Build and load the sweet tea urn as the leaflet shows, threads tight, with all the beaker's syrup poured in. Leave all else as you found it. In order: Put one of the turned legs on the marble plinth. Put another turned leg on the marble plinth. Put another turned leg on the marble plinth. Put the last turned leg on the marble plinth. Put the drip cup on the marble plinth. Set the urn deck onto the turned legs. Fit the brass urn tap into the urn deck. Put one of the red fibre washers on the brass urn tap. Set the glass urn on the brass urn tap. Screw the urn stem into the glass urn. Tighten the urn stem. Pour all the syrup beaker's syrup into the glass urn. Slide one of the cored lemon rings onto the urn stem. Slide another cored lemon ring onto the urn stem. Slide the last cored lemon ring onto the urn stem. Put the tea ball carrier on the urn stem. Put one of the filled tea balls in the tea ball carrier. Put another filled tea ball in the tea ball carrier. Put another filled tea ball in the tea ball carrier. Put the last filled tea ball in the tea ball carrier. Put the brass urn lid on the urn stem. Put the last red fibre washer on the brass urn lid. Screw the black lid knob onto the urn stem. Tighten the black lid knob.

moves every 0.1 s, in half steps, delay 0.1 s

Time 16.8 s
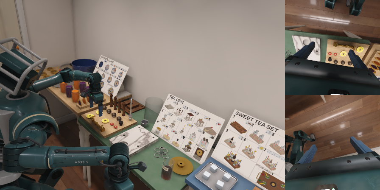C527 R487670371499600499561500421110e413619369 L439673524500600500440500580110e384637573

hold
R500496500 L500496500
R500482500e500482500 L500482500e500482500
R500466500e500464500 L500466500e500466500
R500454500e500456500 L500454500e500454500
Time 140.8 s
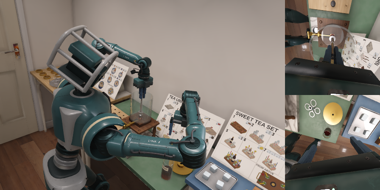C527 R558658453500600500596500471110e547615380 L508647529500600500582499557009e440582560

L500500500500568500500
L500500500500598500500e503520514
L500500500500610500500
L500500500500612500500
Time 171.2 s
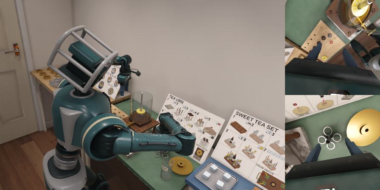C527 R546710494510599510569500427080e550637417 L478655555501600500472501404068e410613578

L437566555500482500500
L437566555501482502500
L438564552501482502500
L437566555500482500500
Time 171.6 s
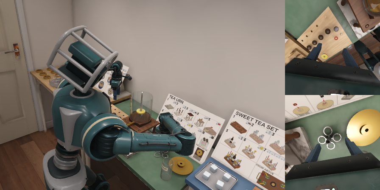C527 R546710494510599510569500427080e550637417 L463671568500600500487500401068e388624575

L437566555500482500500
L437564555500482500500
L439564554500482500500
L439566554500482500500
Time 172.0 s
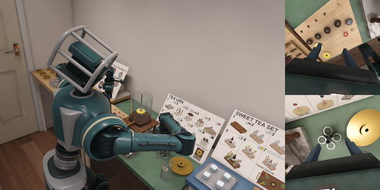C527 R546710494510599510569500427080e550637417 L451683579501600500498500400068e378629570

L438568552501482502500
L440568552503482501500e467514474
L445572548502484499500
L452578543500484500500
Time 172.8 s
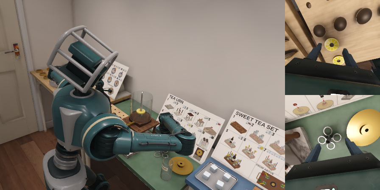C527 R546710494510599510569500427080e550637417 L431714596501600500522500403068e368631564

hold
hold
hold
L502512499
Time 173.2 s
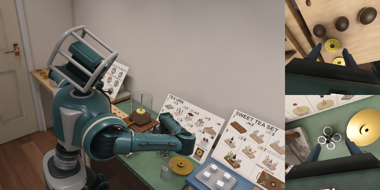C527 R546710494510599510569500427080e550637417 L431714596501600500523500403068e369631564

L500524500
L500528500
L499522498502500499500
L499514498
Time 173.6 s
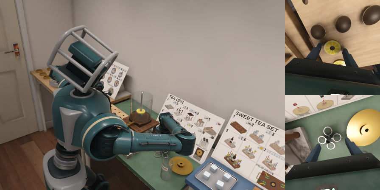C527 R546710495510599510569500427080e550637417 L431719596501600500523500403068e370631566

hold
hold
hold
L500498500500500500497
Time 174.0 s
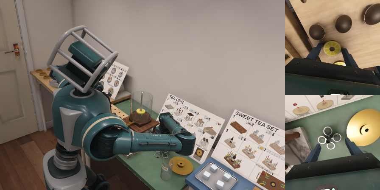C527 R546710495510599510569500427080e550637417 L431720596501600501523500403068e370631566

L500500500500500500496
hold
L500500500500500500497
hold
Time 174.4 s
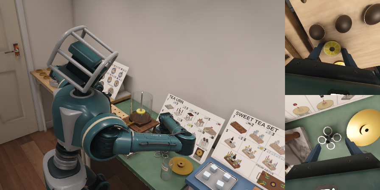C527 R546710495510599510569500427080e550637417 L431720596501600501523500403061e370631566

L500500500500500500497
hold
L500500500500500500497
hold
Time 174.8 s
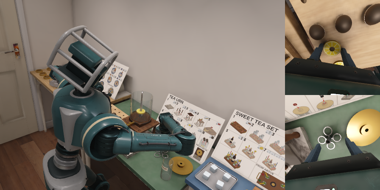C527 R546710494510599510569500427080e550637417 L431720596501600501523500403055e370631566

L500500500500500500497
hold
hold
L500492500
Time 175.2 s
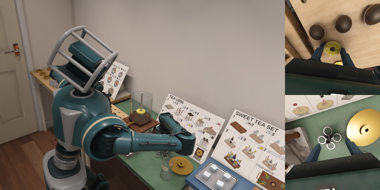C527 R546710494510599510569500427080e550637417 L431720596501600501523500403054e370631566

L500478500
L502460499
L505442496
L511424490500504500500e484508486
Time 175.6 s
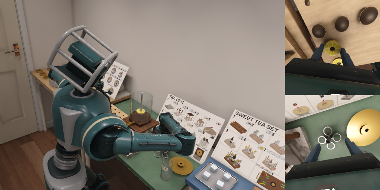C527 R546710495510599510569500427080e550637417 L431714596501600501523500403054e369631565

L523410481498512501500e488506491
L536406470498516501500e503504501
L546412458500520500500
L555418452500520500500
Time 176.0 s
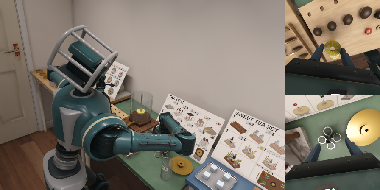C527 R546710495510599510569500427080e550637417 L437695591501600500514500401054e366632563

L559426447499520503500
L565430445500520500500
L566432442500520500500
L564434443500520500500
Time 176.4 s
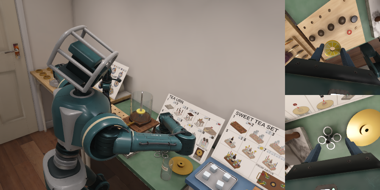C527 R546710495510599510569500427080e550637417 L450679579501600501499501400054e374630568

L566434442498520501500
L566434442498520501500
L564432443500520500500
L564432443500520500500e580456520
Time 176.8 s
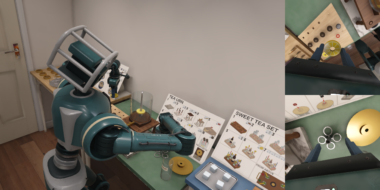C527 R546710495510599510569500427080e550637417 L466662565500600501482501402054e392622576

L566432442499520498500e583450512
L566432442499520498500e585448505
L564434443498520501500
L564434443500520500500
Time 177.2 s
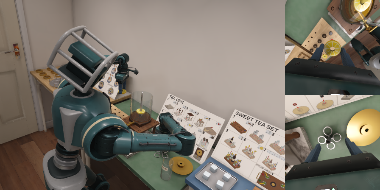C527 R546710494510599510569500427080e550637417 L480648553501600500467501406054e411611578

L564432443500520500500
L566434442499520498500
L566438442499520498500
L560454448500518500500
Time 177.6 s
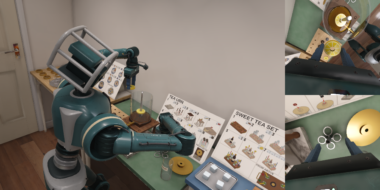C527 R546710495510599510569500427080e550637417 L494634540501600500453501412054e430601574

L548478457500514500500e554472474
L531496474500508500500
L513500489
hold
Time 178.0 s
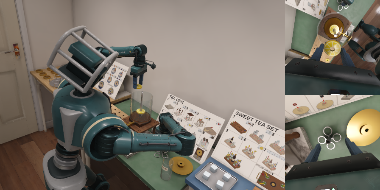C527 R546710494510599510569500427080e550637417 L501631534500600501447501415054e438597570

L500500500499500498500
hold
L508502497
L521504488
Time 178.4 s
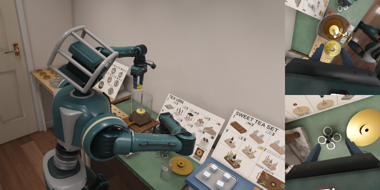C527 R546710495510599510569500427080e550637417 L501631533501600500447501415054e438597570

L527504482
L527506482
L522506486
L516506490
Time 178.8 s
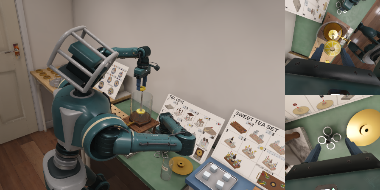C527 R546710494510599510569500427080e550637417 L506632530501600500447501415054e443597568

L509510495
L504516499
L500526500
L500538500
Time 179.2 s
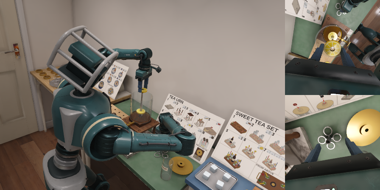C527 R546710494510599510569500427080e550637417 L508635529501600500447501415054e445598567

L500546500
L498546501
L500546500
L500546500
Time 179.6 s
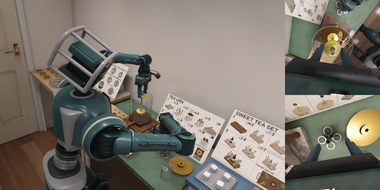C527 R546710495510599510569500427080e550637417 L508644529501600500447501415054e445601569

L500548500
L500550500e498516507
L500538500
L500518500
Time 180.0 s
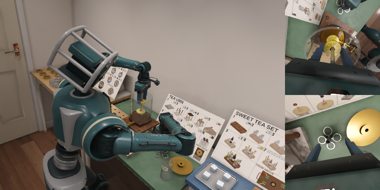C527 R546710495510599510569500427080e550637417 L508654529501600500447501415054e445606571

L500504500
hold
hold
L500500500500500500514
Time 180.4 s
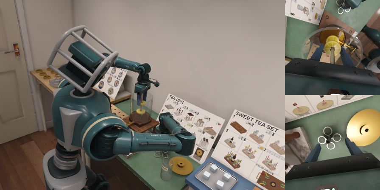C527 R546710494510599510569500427080e550637417 L508656529501600500447501415054e445606571

hold
hold
hold
hold
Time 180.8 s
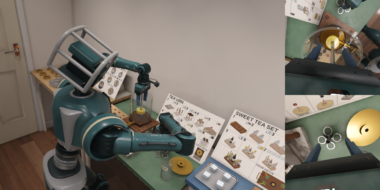C527 R546710494510599510569500427080e550637417 L508656529501600500447501415068e445606571

hold
L500488500
L500468500
L500444500
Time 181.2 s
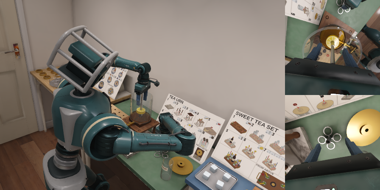C527 R546710495510599510569500427080e550637417 L508653529501600500447501415068e445605571

L500424500
L493414505
L479412512
L458442524
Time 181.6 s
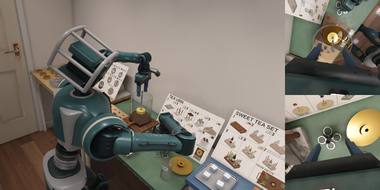C527 R546710494510599510569500427080e550637417 L507638530501600500447501415068e445600569

L435494536e435506526
L422538543e417524534
L424560542
L429566539
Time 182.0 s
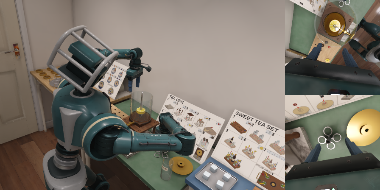C527 R546710495510599510569500427080e550637417 L491640539502600500447501415068e427603575

L429570539
L429570539
L429570539
L431570540
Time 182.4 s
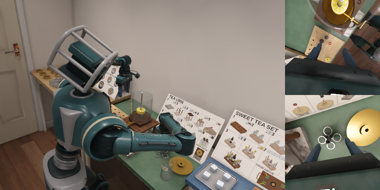C527 R546710495510599510569500427080e550637417 L478653546502600500447501415068e413611578

L431568540
L429568539
L429568539
L429568539
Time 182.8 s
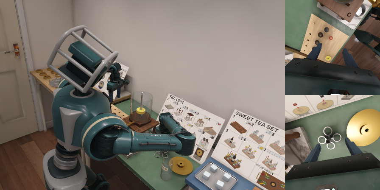C527 R546710494510599510569500427080e550637417 L463668554501600500447501415068e393622577

L429570539499500503500
L431568538
L431568538
L429568539e430522447
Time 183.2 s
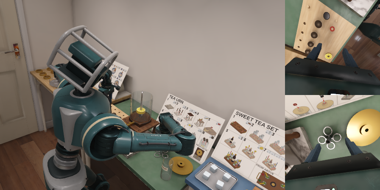C527 R546710495510599510569500427080e550637417 L448683563501600500447500415068e375629569

L430568540
L431570540
L429570539
L429568539
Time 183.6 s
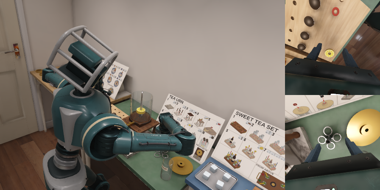C527 R546710494510599510569500427080e550637417 L433698571501600500447500415068e361632558

L431566540e470506464
L440558534
L452546526
L468530516
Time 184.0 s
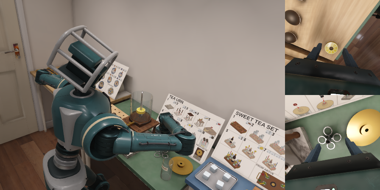C527 R546710495510599510569500427080e550637417 L418713580501600500447500415068e353633549

L486514507
hold
hold
hold
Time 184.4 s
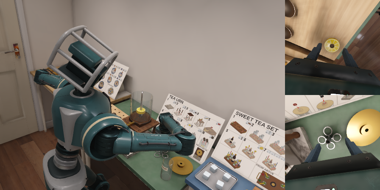C527 R546710494510599510569500427080e550637417 L416714581500600500448500415068e353632549

L501512502
L501524502
L501528502502502499500
L501524502
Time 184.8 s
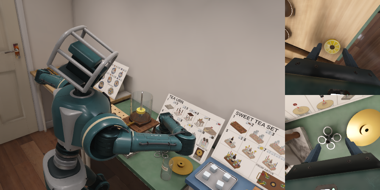C527 R546710495510599510569500427080e550637417 L416718581500600500447500415068e354632550

L500514500
hold
hold
L500500500500500500497
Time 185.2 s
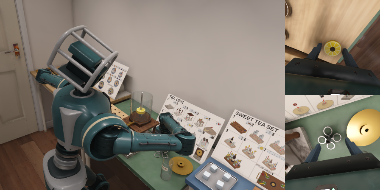C527 R546710494510599510569500427080e550637417 L416720581501600501447501415068e355632551

hold
L500500500500500500497
hold
L500500500500500500497
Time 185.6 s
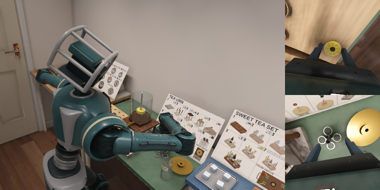C527 R546710494510599510569500427080e550637417 L416720581501600501447501415062e355632551

hold
L500500500500500500497
hold
L500500500500500500497
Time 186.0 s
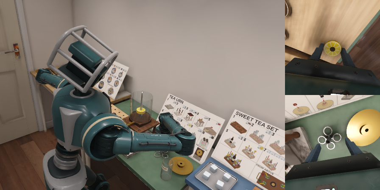C527 R546710494510599510569500427080e550637417 L416720581501600501447501415056e355632551

hold
L500498500
L500486500500500500497
L502470499e489502487
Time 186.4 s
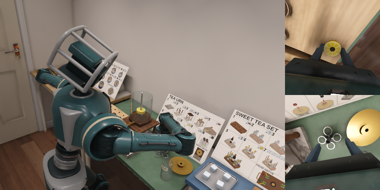C527 R546710495510599510569500427080e550637417 L416720581501600501447501415054e355632551

L507450495e488506483
L514434493e491506486
L532422484e500500500
L550416473e509500514
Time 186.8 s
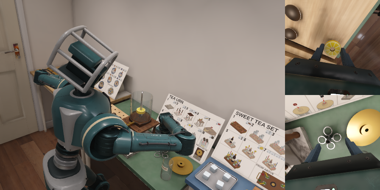C527 R546710494510599510569500427080e550637417 L420706579501600501447501415053e353633548

L562416465e523504528
L569422462
L573428461
L575430460
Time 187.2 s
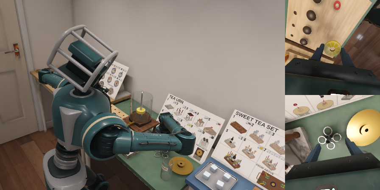C527 R546710495510599510569500427080e550637417 L432690572501600501447501415053e357633553

L576430458
L576430458
L576430458
L577430459
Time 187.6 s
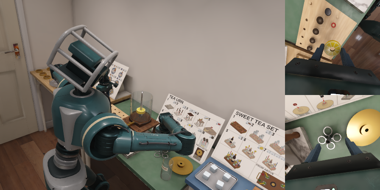C527 R546710495510599510569500427080e550637417 L448675563501600501447501415053e371629566

L575432460
L575432460
L575432460
L574430458
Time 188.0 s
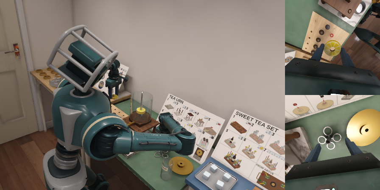C527 R546710495510599510569500427080e550637417 L464660554500600501447501415053e391622576

L576430458e596446508
L577430459e599442496
L577430459
L574432458
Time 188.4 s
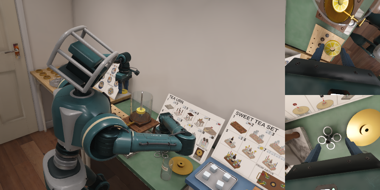C527 R546710494510599510569500427080e550637417 L481645545500600501447501415053e413611578

L574434458
L574440458499498498500e574440465
L564462466e556448467
L546486475
